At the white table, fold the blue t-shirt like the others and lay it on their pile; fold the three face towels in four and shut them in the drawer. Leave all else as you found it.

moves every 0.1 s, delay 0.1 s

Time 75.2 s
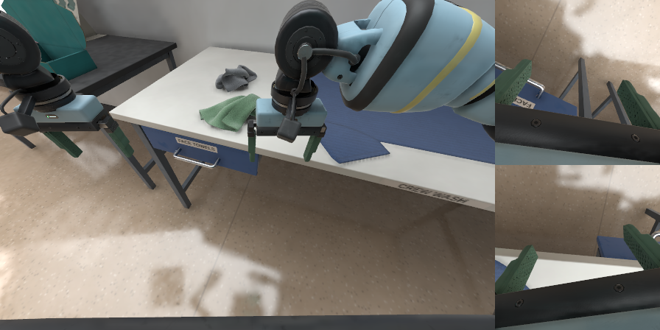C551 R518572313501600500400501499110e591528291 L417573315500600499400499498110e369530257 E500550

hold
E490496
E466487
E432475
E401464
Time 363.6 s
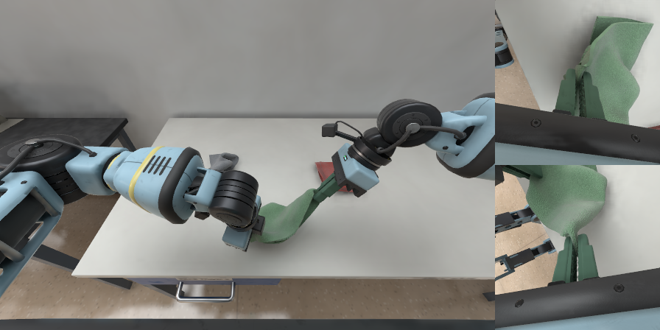C546 R543590307458591492529521593004e629536268 L501616295511598514532484593007e419554297 E500546

R506487507504495499500 L496472515499497496500
R506487507503495499500 L496473514498496496500
R506487507503494499500 L496473514498496497500
R505488507503494500500 L496473515498497497500
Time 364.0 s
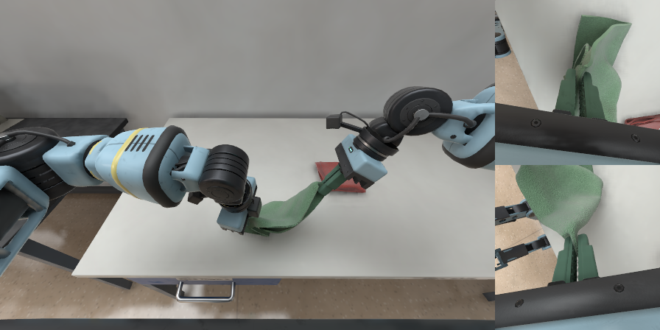C546 R545584310460592494521516596004e629534268 L499604301516598512526485595007e413548296 E500546

R505488507503495500500 L496474514499497497500
R506487506504495499500 L495474514499496497500
R506487506504495499500 L496473514498496496500e492486497
R506488507503494499500 L496473514498496496500
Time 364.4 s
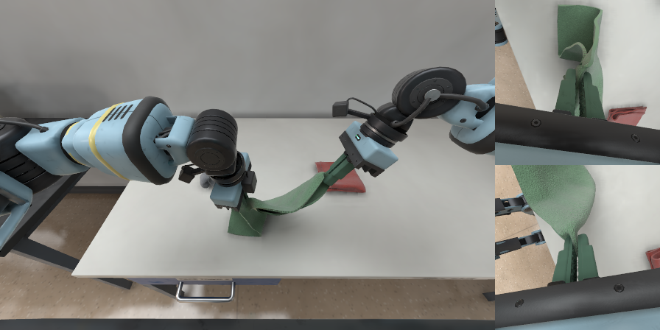C546 R547579313461592495515512598004e629533268 L497594307519598511522485596007e410545295 E500546

R506488507503494499500 L496473514498496497500
R505487508503495499500 L496473514498496497500
R504484509503496499500 L498472514497495497500
R503481510503497498500e495489503 L499471515496495497500
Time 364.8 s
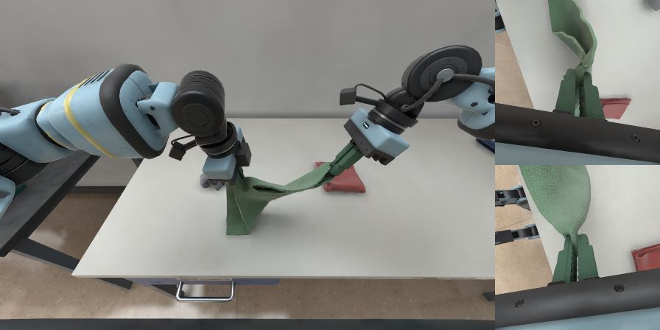C546 R550574316463593496507507599004e628531268 L496582313524597509516487598007e408540294 E500546

R503480511503497498500e493486504 L500472515496495497500
R503480512502497498500 L500471514496495497500
R503481512502497498500 L500472514495494497500
R503479512503497497500 L500470515495494498500
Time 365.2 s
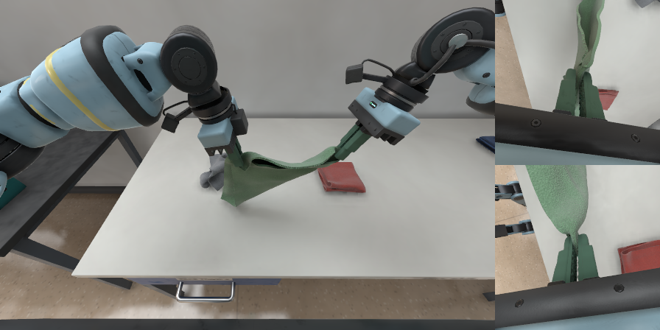C546 R551566321465594498503504600004e626527270 L495570319527596505508493599007e409536294 E500546

R503480511503497497500 L500471514496495498500e507486500
R502481510502497498500 L500473513496495498500e508485500
R501488507 L500483508
L500494503499498499500
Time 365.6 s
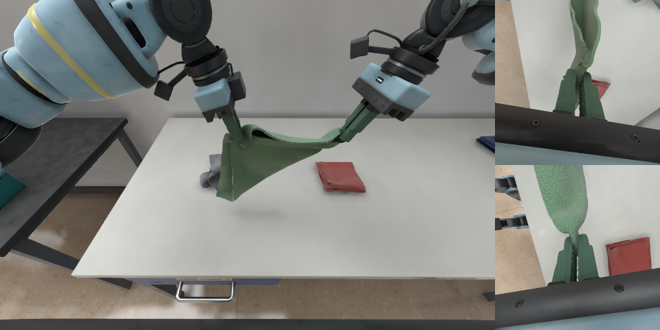C546 R552557325469595499499500600004e622523272 L495557325530595501500499600007e413530294 E500546

hold
hold
L500500500500500500500
hold
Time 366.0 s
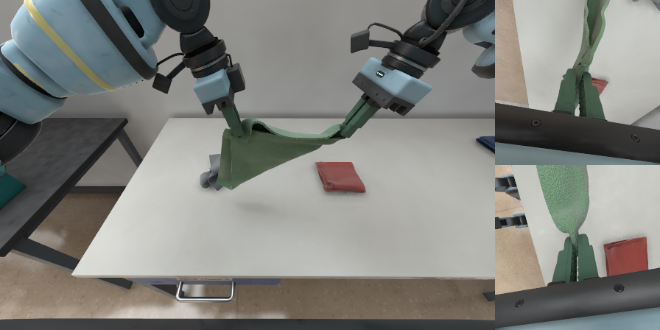C546 R553556326469595499499500600004e622522273 L495556326531595500499500600007e413529294 E500546

hold
hold
hold
hold
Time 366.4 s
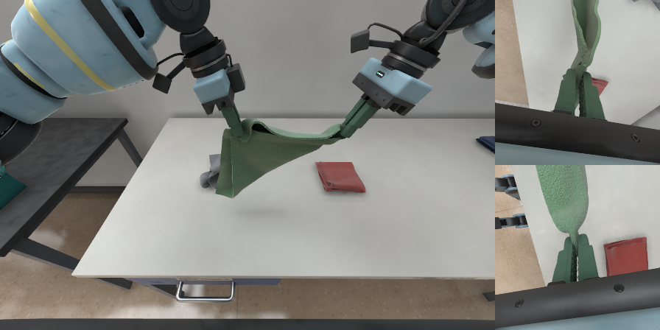C546 R553556326469595499499500600004e622522273 L495556326531595500499500600007e413530294 E500546

hold
hold
R496491501 L500504502500500495500
R491482503501500501500 L499508503500500490500
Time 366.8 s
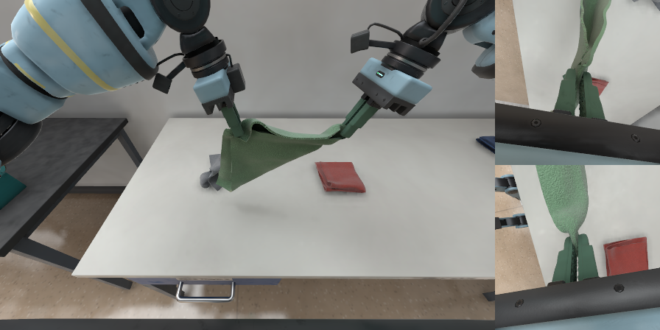C546 R553556326469595499499500600004e622522273 L495556326531595500499500600007e413530294 E500546

R488478504501500502500 L497510504500499487500
R489479503 L498509504500500487500
R490479503500500502500 L499509504500500487500
R490479503500500502500 L499509504499500487500
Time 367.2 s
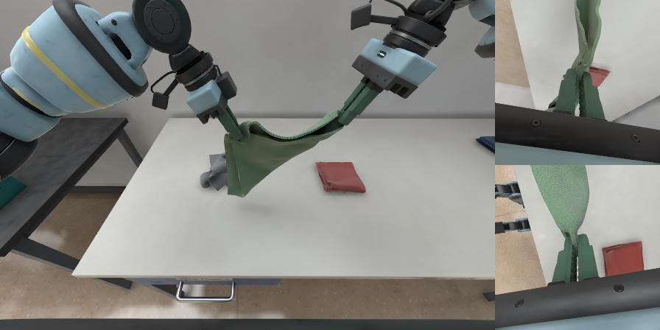C546 R549548327467594500499500600004e618519275 L495560327546589501499500600007e406538293 E500546

R490479504500499502500 L498509503499500487500
R489479504500499502500 L498509503500500487500
R489479503500500502500 L498509504500499487500
R489479503500500502500 L499508504500499488500e487518492
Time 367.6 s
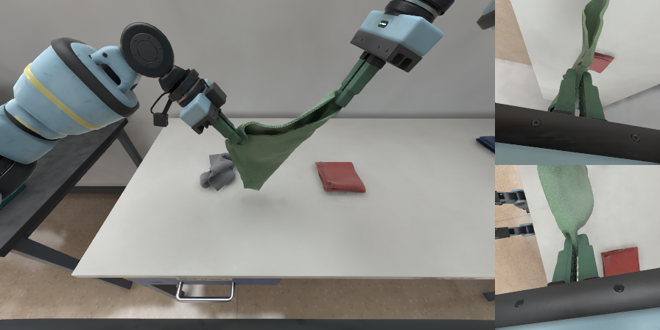C546 R544539329464593499499500600004e613515277 L494564328562578500500500600007e399547290 E500546

R487479503501500502500e488488503 L502508503500500490500e491515494
R486479502501500502500e487487503 L504507502500500491500e494514495
R485479501500500502500e486488503 L506506502500500491500
R484478502500499503500 L506505502500500492500
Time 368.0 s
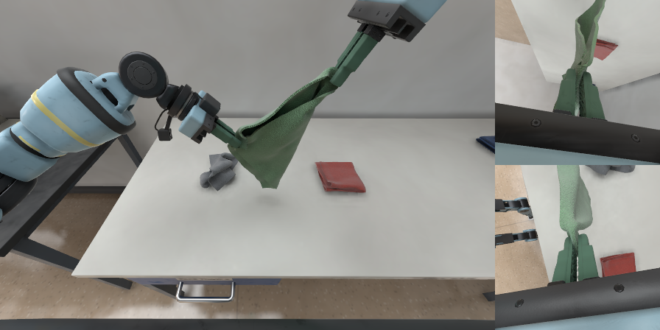C546 R539530330462592500499500600004e608511279 L495567330574568501499500600007e395554287 E500546

R484479502500499503500 L505506502500499492500
R486480502 L505506502500500493510
R491487501500500501500 L503504502500500496500
R497495500501500501500 L501501501500500498500
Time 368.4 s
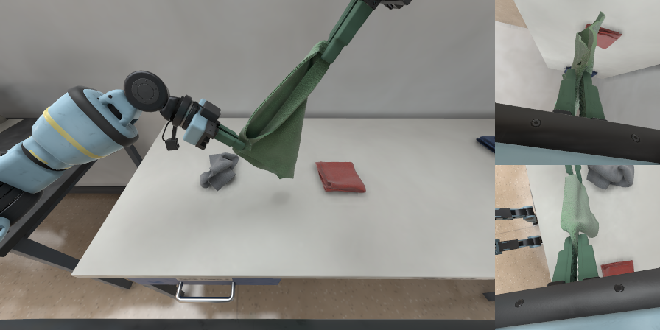C546 R531520331458591499499500600004e600506281 L498570331581558501499500600017e395561286 E500546

hold
L500500499500500500517
hold
hold
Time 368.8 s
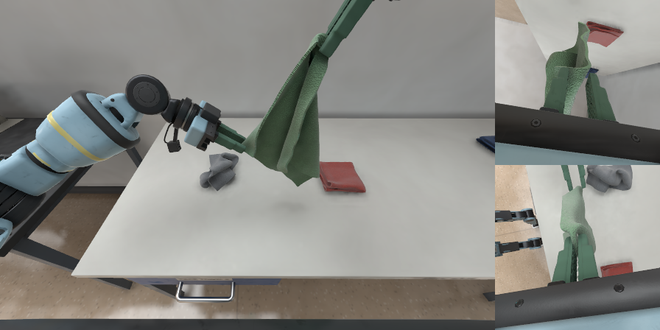C546 R531520331458591500499500600004e600506281 L497570331582557501499500600031e394561285 E500546

hold
L500500500500500500516
L499499500
hold
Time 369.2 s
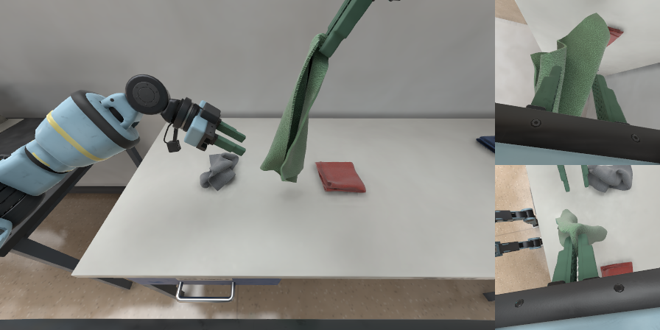C546 R531520331458591500499500600004e601506281 L497570331582557501499500600048e394561285 E500546

hold
hold
L497500500500500498500
L493499501500500496500
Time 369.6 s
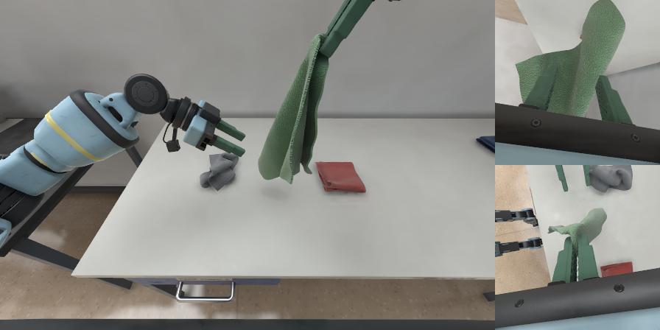C546 R531520331458591500499500600004e601506281 L497569331582557501499500600050e394561285 E500546

L490499501500500495500
L490498500500500494500
L491499500500500494500
L491499500500500494500
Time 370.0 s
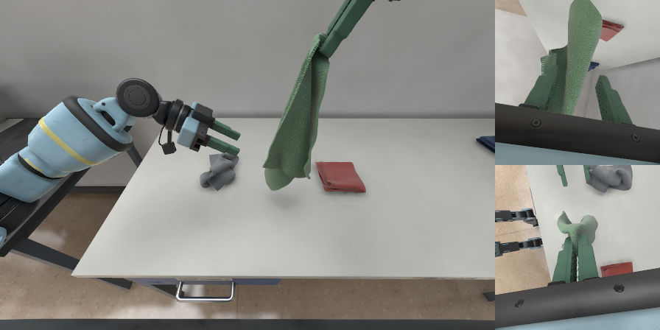C546 R531520331458591500499500600004e601506281 L494569331586551501499500600050e391564282 E500546

L490504500500500493500
L489509499500500491500
L489512500500500491500
L488512501500500491500
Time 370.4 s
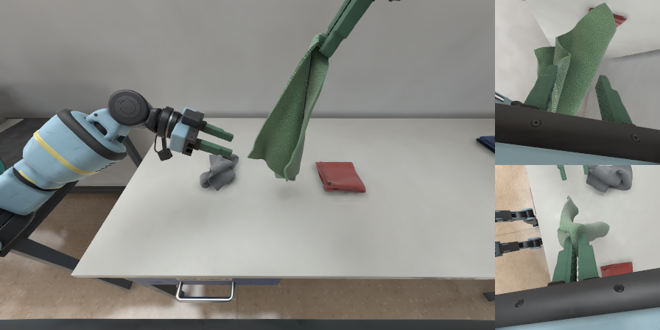C546 R531520331458591500499500600004e601506281 L489571331592540501499500600050e387572276 E500546

L488512500500500490500
L488512500500500490500e494516486
L488512500500500491500
L489511500500500492500
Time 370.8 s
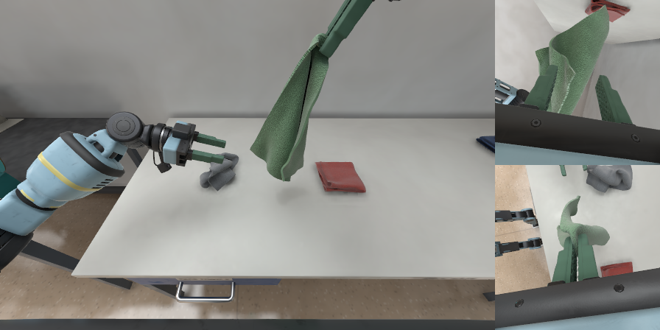C546 R531520331458591500499500600004e601506281 L484575331596529501499500600050e385578272 E500546

L493507500500500494500
L498502500
hold
hold
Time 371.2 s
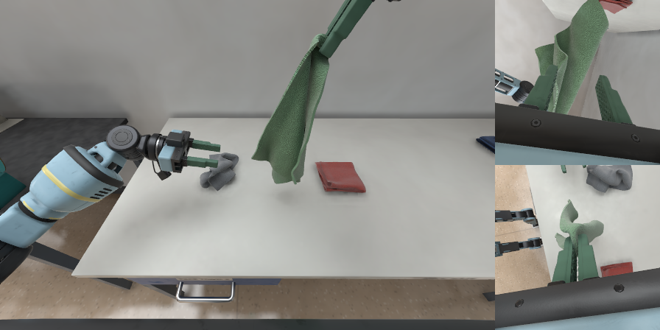C546 R531520331458591500499500600004e601506281 L481578331598520501499500600050e384582268 E500546

hold
hold
hold
hold
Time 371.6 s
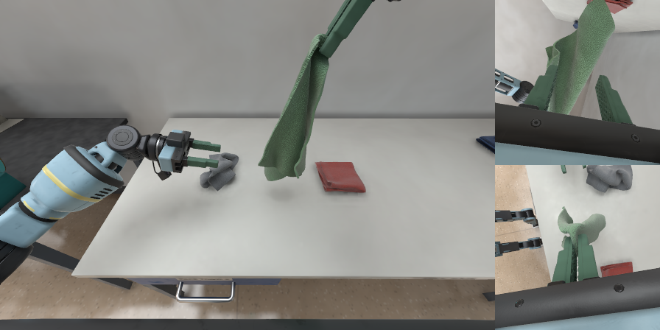C546 R531520331458591500499500600004e601506281 L481578331598520501499500600050e384582268 E500546

hold
hold
hold
hold
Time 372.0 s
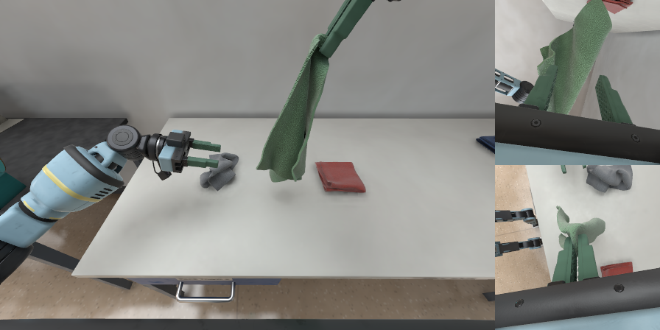C546 R531520331458591500499500600004e601506281 L481578331598521501499500600050e384582268 E500546

hold
hold
hold
hold
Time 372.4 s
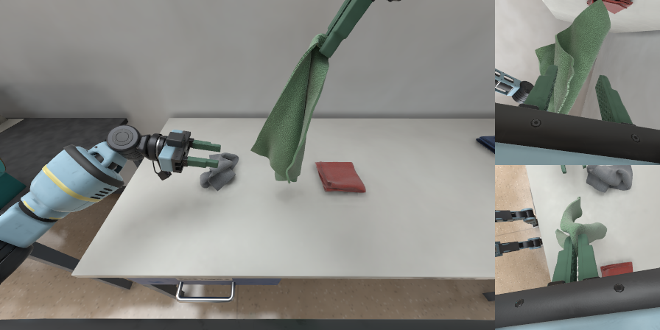C546 R531520331458591500499500600004e601506281 L481578331598521501499500600050e384582268 E500546

hold
hold
hold
hold
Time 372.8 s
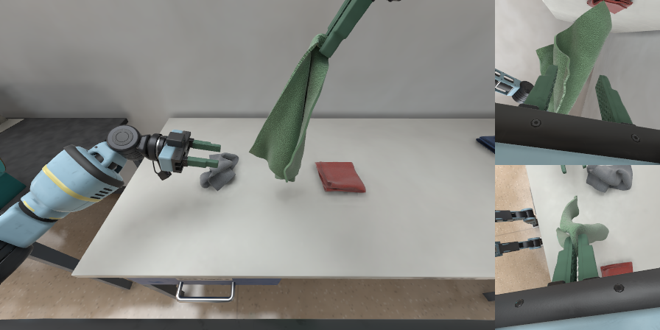C546 R531520331458591500499500600004e601506281 L481578331598521501499500600050e384582268 E500546

hold
hold
hold
hold
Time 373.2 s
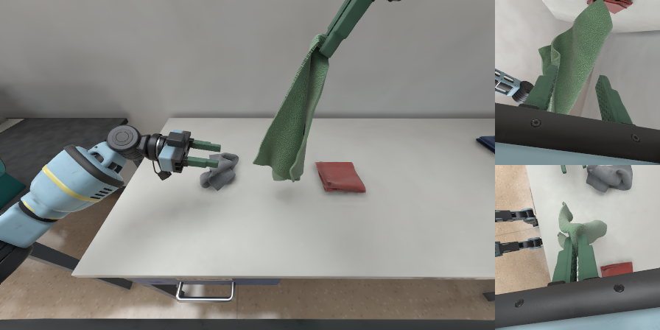C546 R531520331458591500499500600004e601506281 L481578331598521501499500600050e384582268 E500546

hold
hold
hold
hold
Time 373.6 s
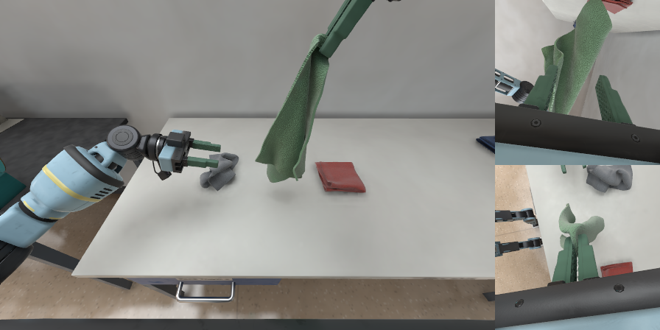C546 R531520331458591500499500600004e601506281 L481578331598521501499500600050e384582268 E500546

hold
hold
hold
hold
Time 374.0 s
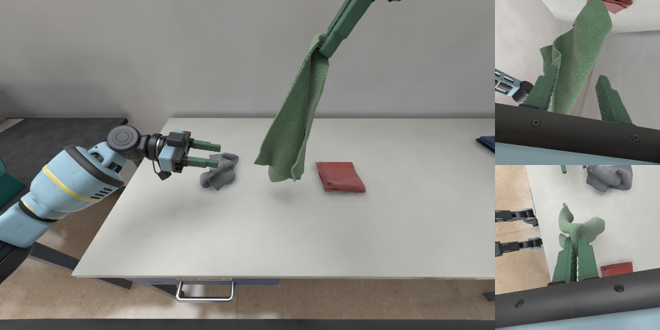C546 R531520331458591500499500600004e601506281 L481578331598521501499500600050e384582268 E500546

hold
hold
hold
hold
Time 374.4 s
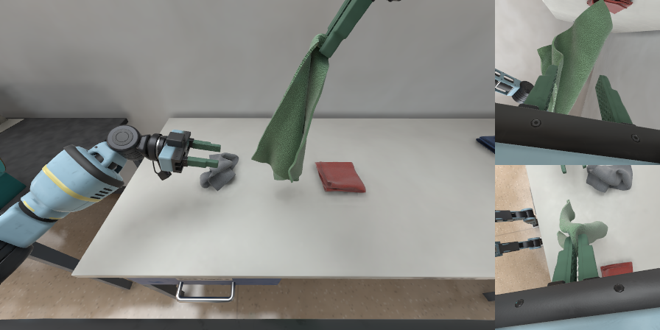C546 R531520331458591500499500600004e601506281 L481578331598521501499500600050e384582268 E500546

hold
hold
hold
hold
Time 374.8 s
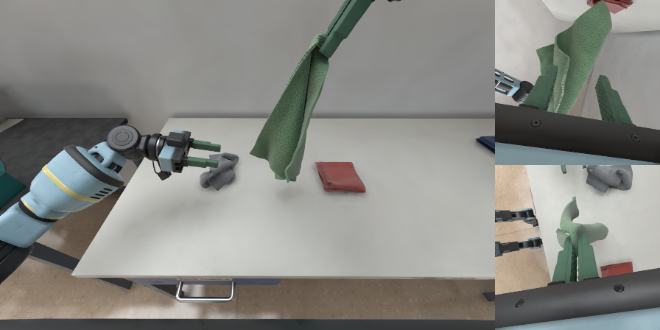C546 R531520331458591500499500600004e601506281 L481578331598521501499500600050e384582268 E500546

hold
hold
hold
hold
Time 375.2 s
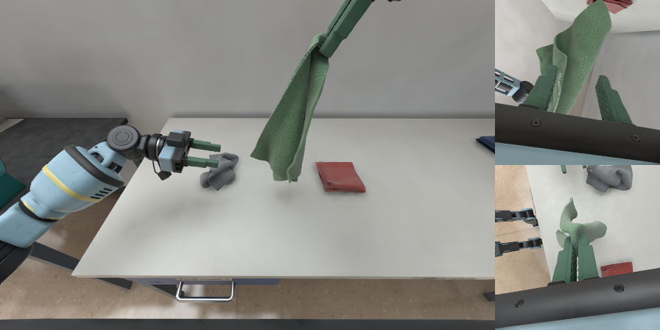C546 R531520331458591500499500600004e601506281 L481578331598521501499500600050e384582268 E500546

hold
hold
hold
hold
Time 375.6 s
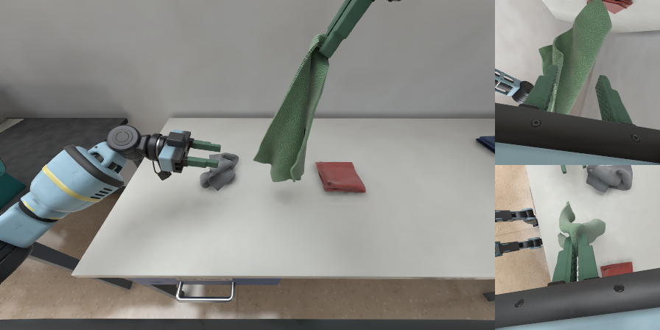C546 R531520331458591500499500600004e601506281 L481578331598521501499500600050e384582268 E500546

hold
hold
hold
hold
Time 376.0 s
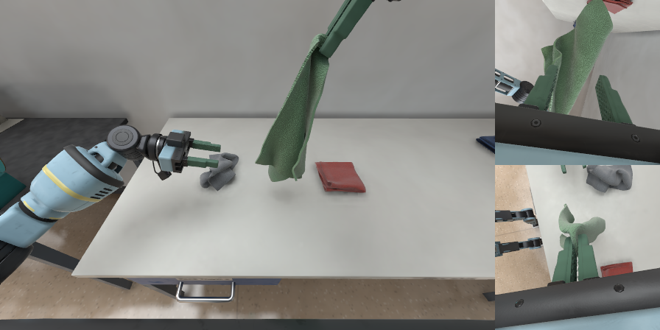C546 R531520331458591500499500600004e601506281 L481578331598521501499500600050e384582268 E500546

hold
hold
hold
hold
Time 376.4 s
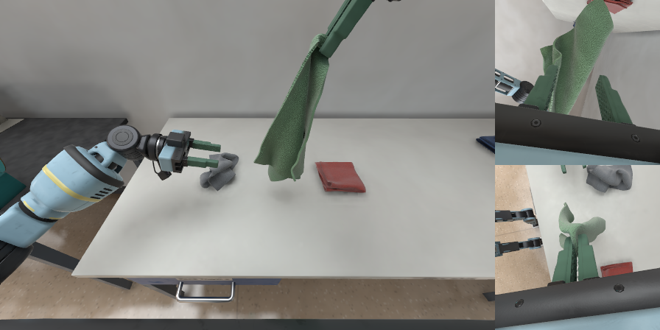C546 R531520331458591500499500600004e601506281 L481578331598521501499500600050e384582268 E500546

L510497495
L521495489500500499500
L526493487
L525494487500500499500
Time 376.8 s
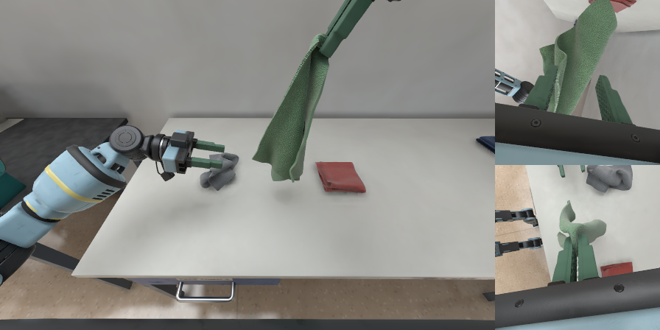C546 R531520331458591500499500600004e601506281 L486577328598520501499500600050e385582269 E500546

L524493488500500499500
L525494487e506498506
L524493487500500499500e506497507
L522494488500500498500e506498507
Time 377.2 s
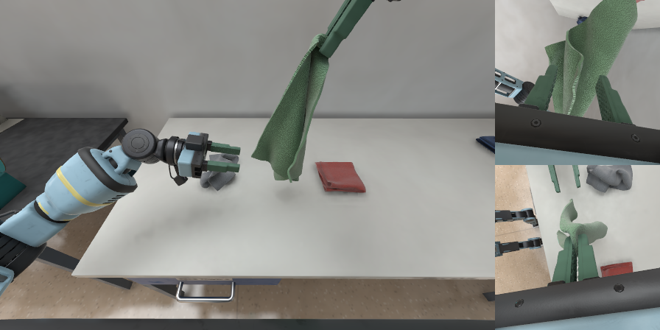C546 R531520331458591500499500600004e601506281 L497575323598519501499500600050e388583272 E500546

L515497492e505500504
hold
hold
hold
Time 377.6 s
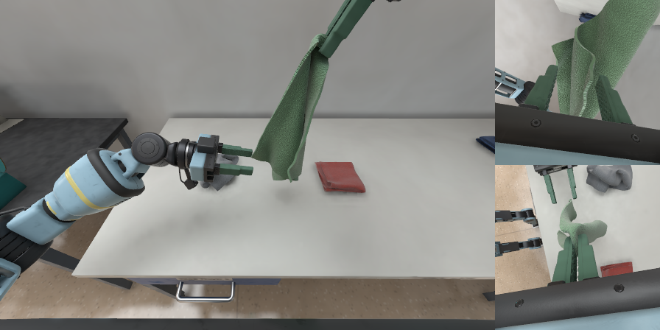C546 R531520331458591500499500600004e601506281 L503573320599517501499500600050e390582273 E500546

hold
hold
hold
hold
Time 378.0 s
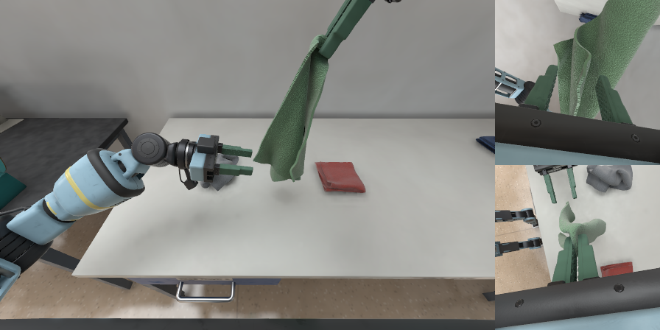C546 R531520331458591500499500600004e601506281 L503573320599517501499500600050e390582273 E500546

hold
hold
hold
L506500501
L512500503500500500497
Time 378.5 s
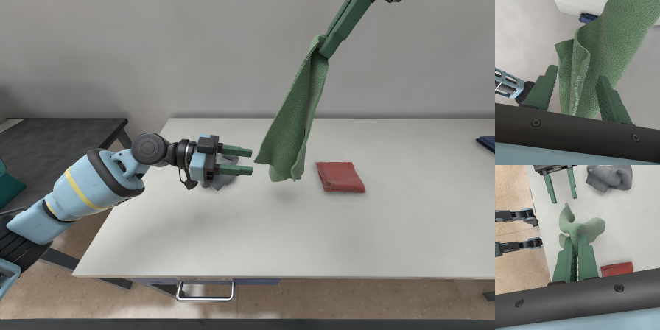C546 R531520331458591500499500600004e601506281 L503573320599517501499500600050e390582273 E500546

L515500504
L515500504
L515500504
L515500504
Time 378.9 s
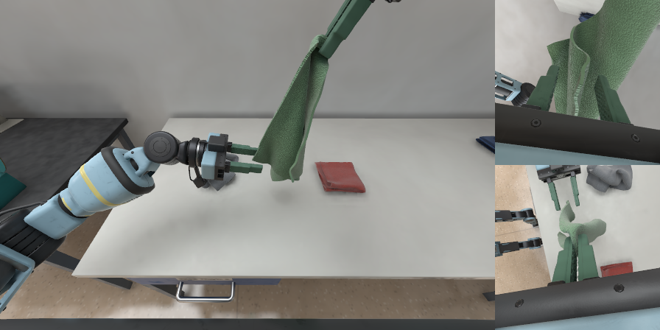C546 R531520331458591500499500600004e601506281 L509573322599517501499500600047e394583277 E500546

L515500504
L513500503500500500497
L508500502
hold
